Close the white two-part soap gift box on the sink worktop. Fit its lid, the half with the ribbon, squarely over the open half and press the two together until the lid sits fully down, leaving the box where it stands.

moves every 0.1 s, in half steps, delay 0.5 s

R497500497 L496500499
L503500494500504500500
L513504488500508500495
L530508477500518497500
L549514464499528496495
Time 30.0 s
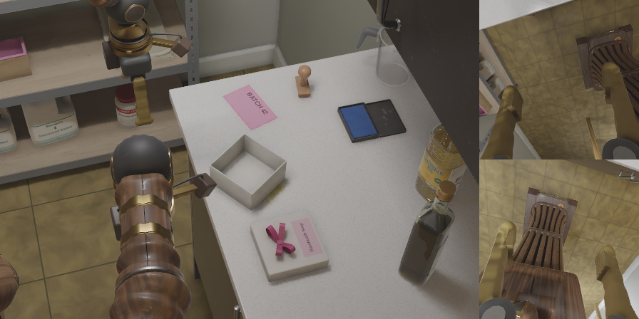C552 R474742389500600500530500405100e473674314 L459758481500600500530500404100e405652452

L562520454499538496500
L569522448499544496495
L570522446499548496500
L570522446497550494495
L567522449497550494500
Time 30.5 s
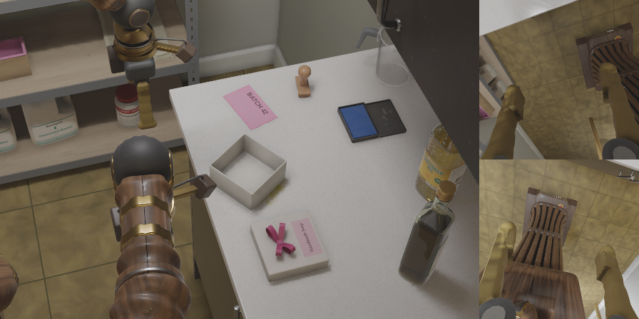C552 R474742389500600500530500405100e473674314 L462759479500600500524500403092e406653452

L566522450497550494496
L565520452497550494500
L565520452497550494495
L562520452497548494500
L560520453497548494495
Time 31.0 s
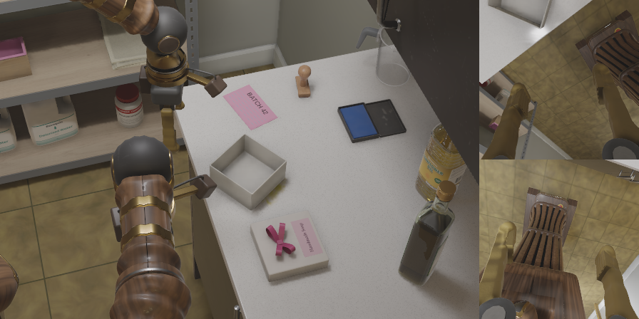C552 R474742389500600500530500405100e473674314 L476764469502600498493498400080e414658453

L560520453497550494500
L560518453497550494496
L562520452497550494500
L562520452497550494495
L563522450497548494500
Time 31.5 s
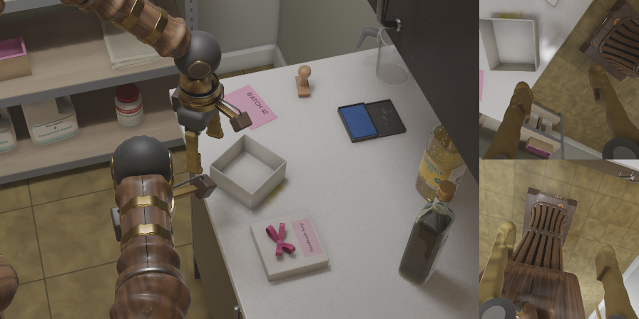C552 R474742389500600500530500405100e473674314 L490768460504600495459497409069e423665454

L563522450497548494495
L565526449497548494500
L565530449497550494496
L562540452497548494500
L553552454497546494500
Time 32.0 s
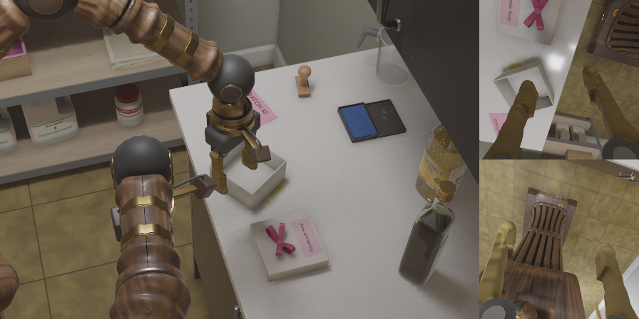C552 R474742389500600500530500405100e473674314 L502772451505600492433497426058e432674454

L539556465497538494500
L522552476499526496500
L507538487500514497500
L497520494500506497500
hold
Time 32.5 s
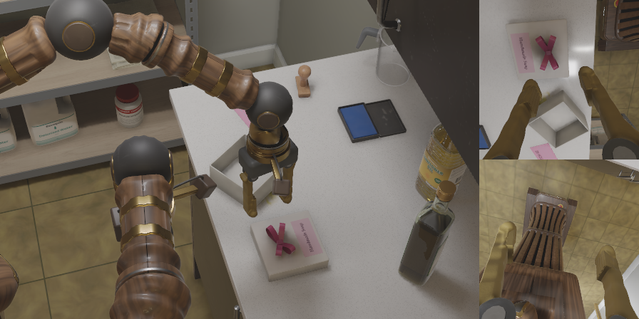C552 R474742389500600500530500405100e473674314 L516778441504599489412498453050e442688450

hold
hold
hold
hold
hold
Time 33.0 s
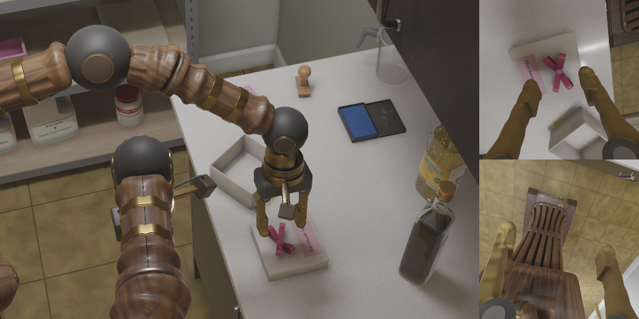C552 R474742389500600500530500405100e473674314 L522787437503599487405499470050e448700447

L492496500
hold
hold
hold
L493510498
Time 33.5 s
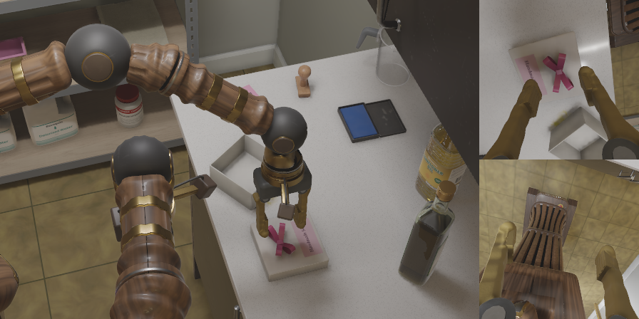C552 R474742389500600500530500405100e473674314 L522788437504599486404500470050e447700448

L494526500
L494548500
L494560500
L493558498
L493544498
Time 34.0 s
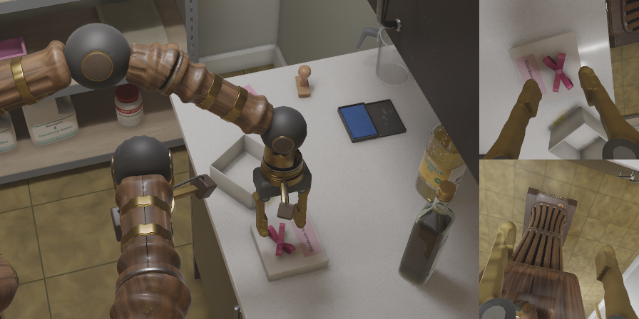C552 R474742389500600500530500405100e473674314 L522787437504599486404500470050e447700448

L492526500
hold
hold
L490498498501500499461
hold
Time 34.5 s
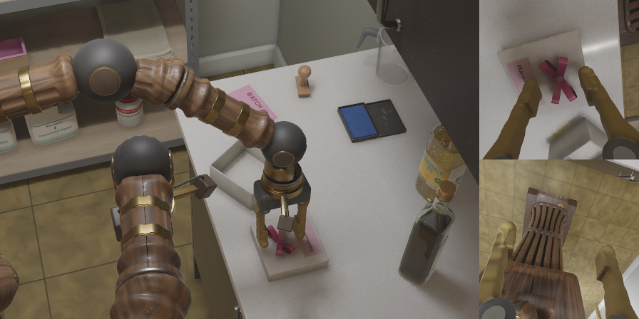C552 R474742389500600500530500405100e473674314 L523797437504599486404500470050e449706447

hold
L493496498
hold
hold
hold
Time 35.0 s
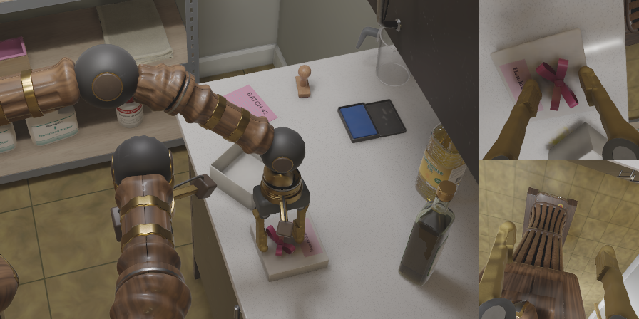C552 R474742389500600500530500405100e473674314 L523800437504599487404500470045e450709447

hold
hold
hold
L490486498
L492472500
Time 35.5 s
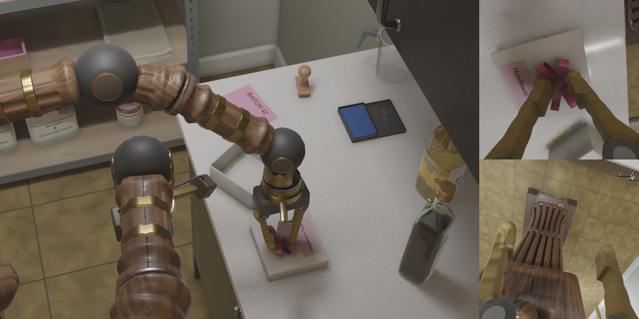C552 R474742389500600500530500405100e473674314 L523800437504599487404500470019e450709447

L490450501
L489432505500496500500
L483416519500484500500
L475408538500472500500
L465418562500460500500
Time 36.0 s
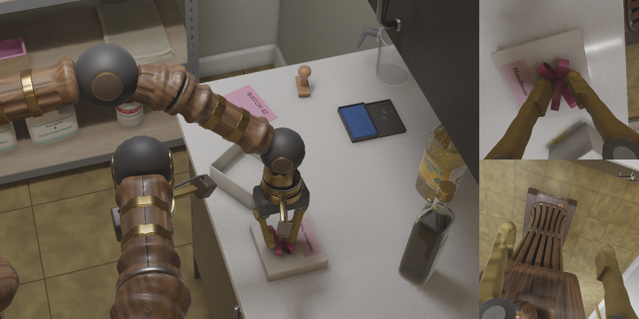C552 R474742389500600500530500405100e473674314 L523799437504599487404500470019e450708447

L458436577500456500500
L453462590500452500500
L452480597500452500500
L449492599501452501500
L449500602501454501500
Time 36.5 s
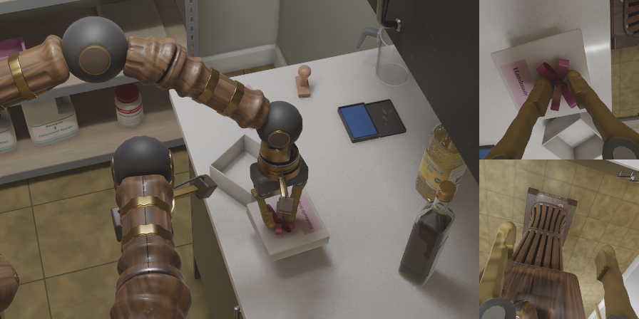C552 R474742389500600500530500405100e473674314 L521785441506599487408501462019e446698449

L452508594501462501500
L456514581500472500500
L466522557
L477524536
L486520517
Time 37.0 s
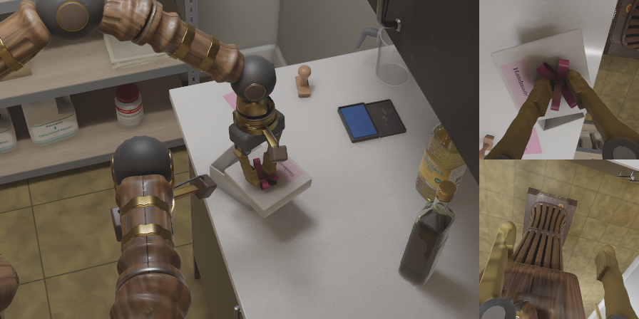C552 R474742389500600500530500405100e473674314 L513779459510599489425500434019e438686458

hold
hold
hold
hold
L496500499
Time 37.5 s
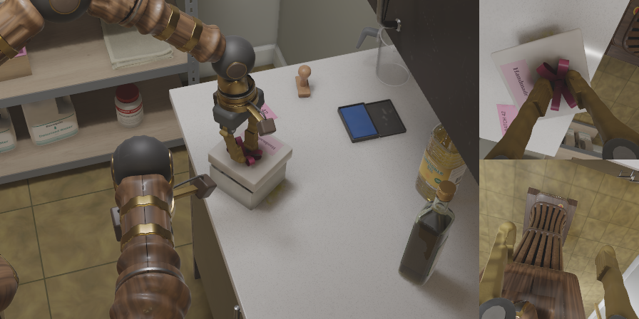C552 R474742389500600500530500405100e473674314 L506783473511599491436500423019e433685466

L496504499
L496508499
L496512499
L496512499501498499500
L496514499
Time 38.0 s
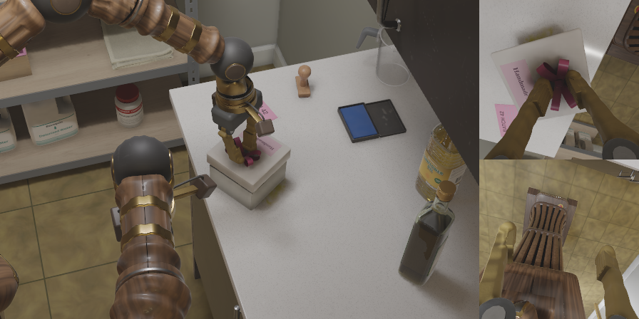C552 R474742389500600500530500405100e473674314 L506784473511599491436500423019e433686467

L494512500
L494514500
L496512499
L496514499
L496512499
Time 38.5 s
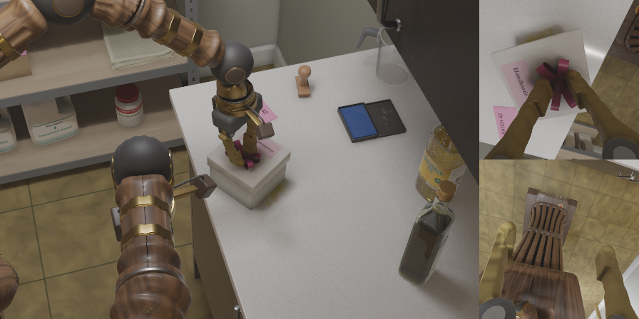C552 R474742389500600500530500405100e473674314 L506786473511599491437500423019e434687467

L496514499
L496514499
L496514499
L496514499
L496514499
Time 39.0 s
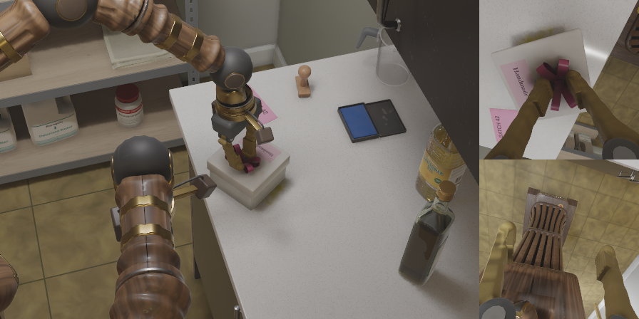C552 R474742389500600500530500405100e473674314 L506789473512599491437501422019e435689467

L496514499
L496518499
L496520499
R499500499 L496498499
hold
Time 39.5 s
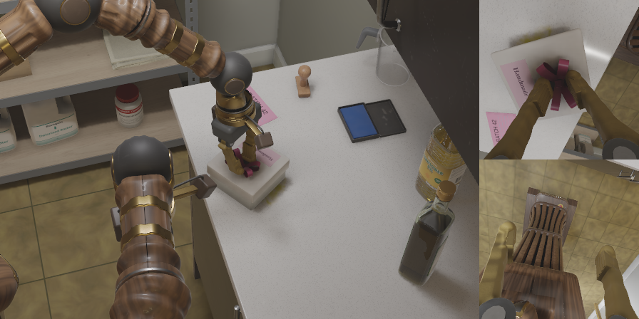C552 R474742389500600500530500405100e473674314 L506792473512599492437501422019e435691467

hold
hold
hold
hold
L496496499500500500510
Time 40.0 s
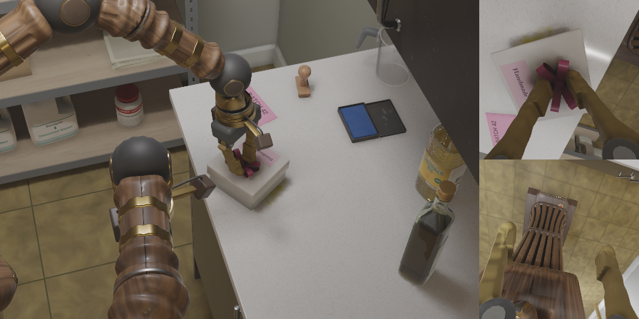C552 R474742389500600500530500405100e473674314 L506793473512599491437501422019e436692467

L494496500500500500507
hold
hold
L496494499
L496480499
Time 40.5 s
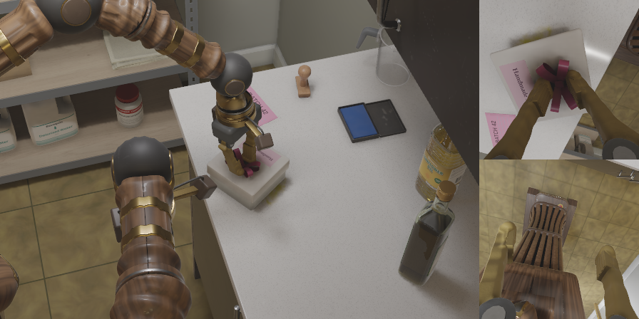C552 R474742389500600500530500405100e473674314 L506793473512599491437501422019e436691467

L496460499500500500535
L496432499
L496410499500500500540
L496394499500500500540
L494396497501500501537
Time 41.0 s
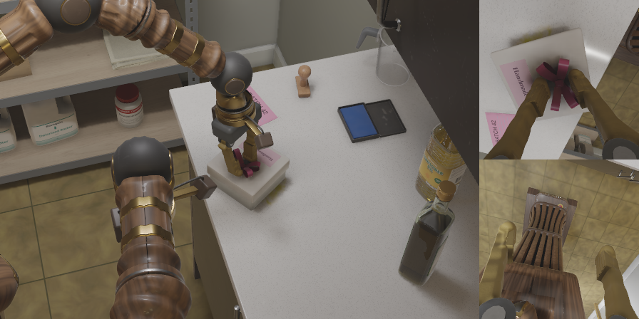C552 R474742389500600500530500405100e473674314 L506792473511599491437500422026e435691467

L494414497
L496438499
L496464499
hold
hold
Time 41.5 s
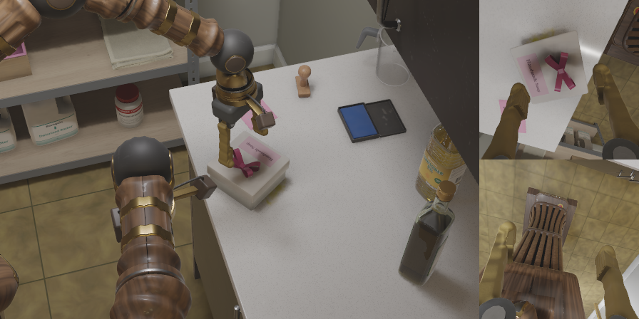C552 R474742389500600500530500405100e473674314 L506777473512599491437500422087e432684466

hold
hold
hold
hold
hold
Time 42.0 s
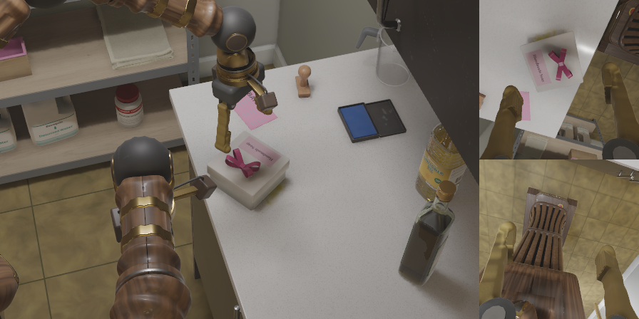C552 R474742389500600500530500405100e473674314 L506768473511599492437500422100e429678465

hold
hold
hold
hold
hold
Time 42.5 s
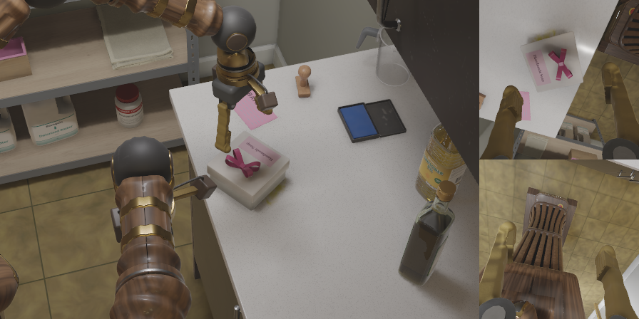C552 R474742389500600500530500405100e473674314 L506767473511599492437500422100e429678465

hold
hold
hold
hold
hold
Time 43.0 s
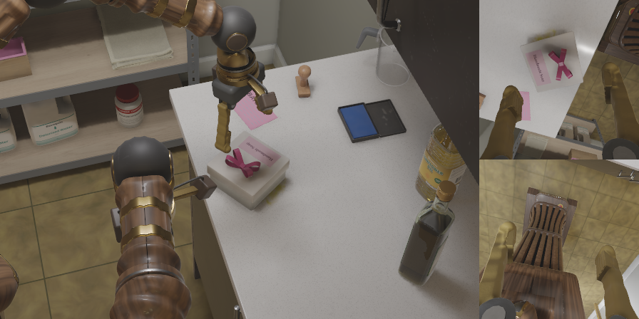C552 R474742389500600500530500405100e473674314 L506768473511599492437500422100e429678465

hold
hold
hold
hold
hold
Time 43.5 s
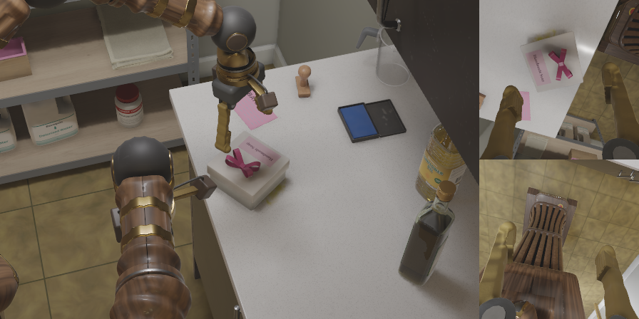C552 R474742389500600500530500405100e473674314 L506768473511599492437500422100e429678465

done
